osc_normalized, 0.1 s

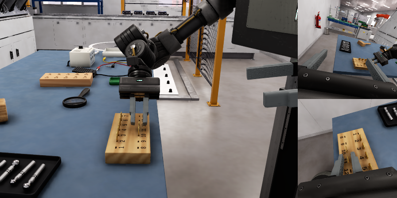R 539 1 59, 27 69 -68, 93 -36 0, 20. L 450 313 239, 86 -49 -17, -49 -87 5, 110. Camera 770 628 361, -36 -87 -34, -93 37 2

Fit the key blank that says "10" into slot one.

[0.000, 0.000, -0.012, 0.000, 0.000, 0.000, 0.63, 0.000, 0.000, 0.000, 0.000, 0.000, 0.000, -1.00]
